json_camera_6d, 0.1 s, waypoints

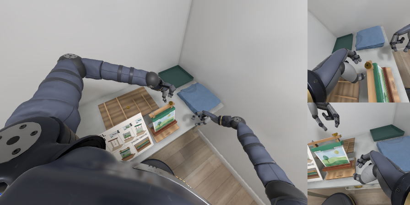R 283 126 697, -74 51 43, -23 -80 56, 25, tips 16 27 124, 23 68 126, 7 67 125, -10 40 66, -22 39 60. L 89 -28 656, 13 70 70, -60 62 -51, 39, tips 15 -20 124, 23 -74 125, 6 -74 125, -10 -40 66, -21 -39 59. Base. Head 22 55. Camera 1588, 0 -57 -82
{"right": {"position": [0.283, 0.126, 0.697], "rotation": [-0.628, -0.319, -0.709, -0.228, -0.796, 0.560], "gripper": 0.025, "thumb": [0.016, 0.027, 0.124], "index": [0.023, 0.068, 0.126], "middle": [0.007, 0.067, 0.125], "ring": [-0.010, 0.040, 0.066], "little": [-0.022, 0.039, 0.060]}, "left": {"position": [0.089, -0.028, 0.656], "rotation": [0.790, 0.354, -0.501, -0.599, 0.621, -0.506], "gripper": 0.039, "thumb": [0.015, -0.020, 0.124], "index": [0.023, -0.074, 0.125], "middle": [0.006, -0.074, 0.125], "ring": [-0.010, -0.040, 0.066], "little": [-0.021, -0.039, 0.059]}, "base": [0.000, 0.000, 0.000], "head": [0.385, 0.959]}

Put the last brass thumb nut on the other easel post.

{"right": {"position": [0.282, 0.126, 0.697], "rotation": [-0.635, -0.310, -0.708, -0.234, -0.796, 0.559], "gripper": 0.025, "thumb": [0.016, 0.027, 0.124], "index": [0.023, 0.068, 0.126], "middle": [0.007, 0.067, 0.125], "ring": [-0.010, 0.040, 0.066], "little": [-0.021, 0.039, 0.060]}, "left": {"position": [0.068, -0.035, 0.662], "rotation": [0.835, 0.300, -0.461, -0.532, 0.653, -0.539], "gripper": 0.039, "thumb": [0.015, -0.020, 0.124], "index": [0.023, -0.074, 0.125], "middle": [0.006, -0.074, 0.125], "ring": [-0.010, -0.040, 0.066], "little": [-0.021, -0.039, 0.059]}, "base": [0.000, 0.000, 0.000], "head": [0.382, 0.960]}
